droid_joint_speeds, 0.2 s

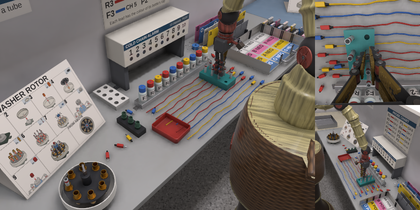R joints 55 32 39 85 -1 24 -33, 345 -458 80, -1 -1 -100, 35 94 -1, 9. Torso joints 411. Base. Camera 175 729 871, 29 -70 -65, -93 -38 0

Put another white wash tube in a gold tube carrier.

[0.00, 0.00, 0.00, 0.00, 0.00, 0.00, 0.00, 1.00, 0.000, 0.000, 0.000, 0.00]
